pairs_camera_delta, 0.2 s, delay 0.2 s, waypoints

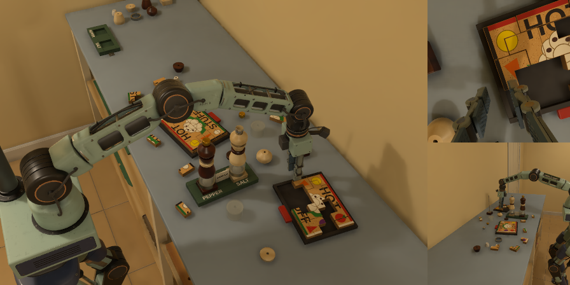R 258 88 1409, 9 68 73, 27 69 -67, 31. Base. Camera 1135, 0 -70 -72

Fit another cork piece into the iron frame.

position x=-50 y=-64 z=+35 rotation rx=-1.9 ry=+9.0 rz=+13.3 grip=+36 | base forward=+0 left=+0 turn_left=+0.0
